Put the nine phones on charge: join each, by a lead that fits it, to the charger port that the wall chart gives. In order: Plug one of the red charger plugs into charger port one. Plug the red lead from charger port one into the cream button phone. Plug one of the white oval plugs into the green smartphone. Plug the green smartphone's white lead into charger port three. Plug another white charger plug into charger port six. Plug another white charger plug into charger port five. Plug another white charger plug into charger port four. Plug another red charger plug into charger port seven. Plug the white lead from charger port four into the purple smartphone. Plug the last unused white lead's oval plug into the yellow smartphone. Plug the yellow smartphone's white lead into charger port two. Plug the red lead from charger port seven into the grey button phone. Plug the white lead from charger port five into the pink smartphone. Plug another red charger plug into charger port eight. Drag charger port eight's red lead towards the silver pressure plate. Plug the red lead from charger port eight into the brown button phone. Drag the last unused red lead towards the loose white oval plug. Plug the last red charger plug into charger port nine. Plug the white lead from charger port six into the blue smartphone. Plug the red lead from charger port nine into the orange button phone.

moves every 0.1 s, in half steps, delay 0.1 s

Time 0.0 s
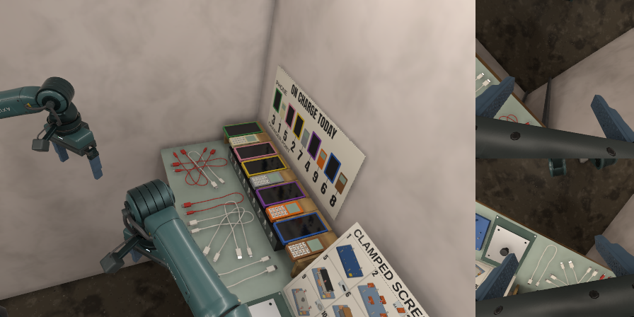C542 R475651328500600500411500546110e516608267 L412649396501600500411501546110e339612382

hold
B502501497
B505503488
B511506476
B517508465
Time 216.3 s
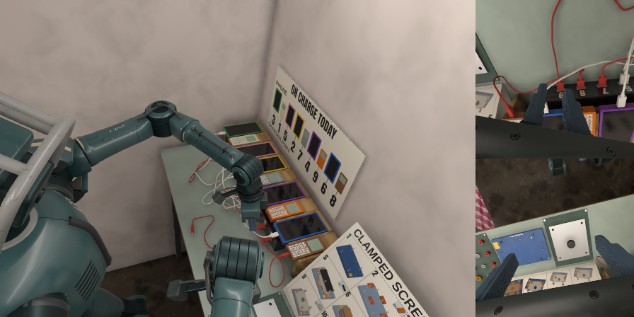C542 R510651305500600500466500594110e498609232 L526685385519598497512500599023e456630434

L405510525496574493500
L406516527496574493500
L408524525494574494500
L412534524493574496500e412522541
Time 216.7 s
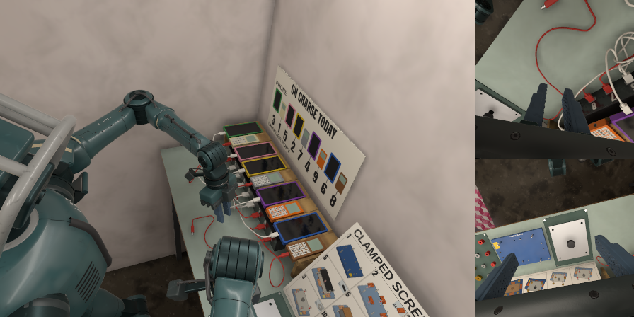C542 R510651305500600501466500594110e497609232 L503687392519597482569500573023e432635452

L418544524493574496500
L430556520492572497500
L447562515493566498500
L469548511496548499500
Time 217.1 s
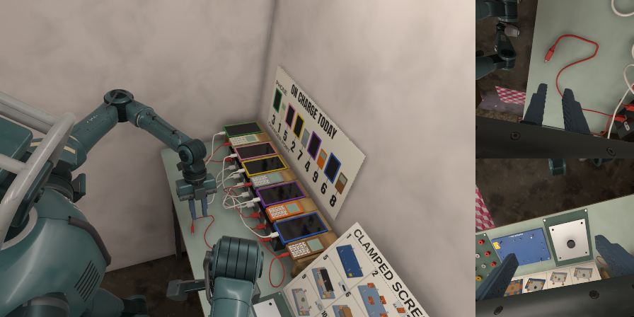C542 R510651305500600500466500594110e498609232 L486698397508595469597500525023e418641457

L487530504497526500500
L496514501499512499500
L500504500500504500500
L500500500
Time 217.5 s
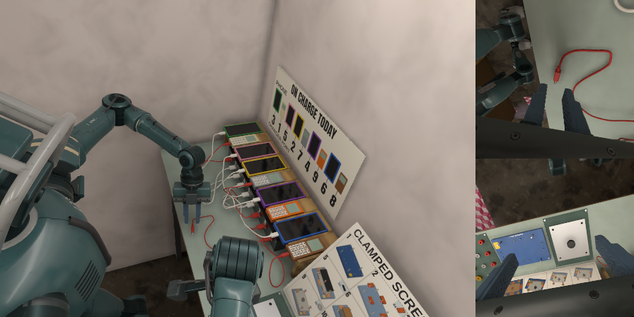C542 R510651305500600500466500594110e498609232 L483704398503594466600499507023e418643457

hold
hold
L500506500503498500500
L503516500506494500500
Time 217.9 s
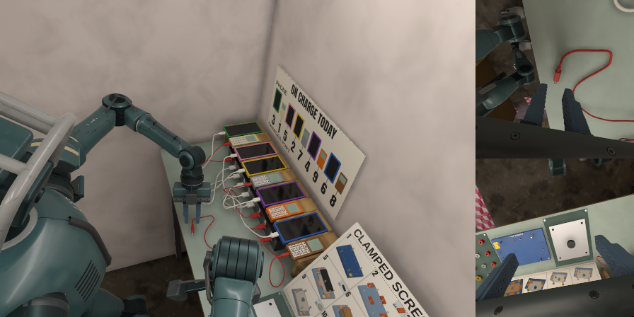C542 R510651305500600500466500594110e498609232 L483704398503594466600500507023e418643457

L501530499507492502500
L500538500510490502500
L500534500
L500524500503496500500
